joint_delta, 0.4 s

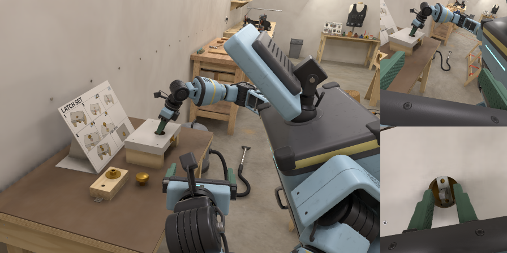R joints 102 73 -73 99 74 -78 -142, 544 -476 129, 35 -8 -93, -21 -98 0, 30. L joints 59 37 13 124 -53 86 -20, 358 211 365, -3 -99 -12, -100 3 3, 110. Torso joints 423. Camera 370 772 724, 3 -91 -41, -99 -7 7

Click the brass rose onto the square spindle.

R513498510499507478496514 L499500501500500500500500
